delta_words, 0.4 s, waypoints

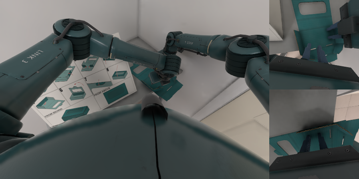R 164 516 463, -10 99 -10, 68 0 -73, 26. L 120 467 366, -1 90 43, 94 -13 31, 22. Base. Head 7 57. Camera 1331, 0 84 55, 100 0 0

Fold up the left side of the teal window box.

R left 1 down 11 near 2 tipaway 0 open 1 L left 69 up 8 away 9 tipnear 15 ccw 10 tipleft 1 open 12
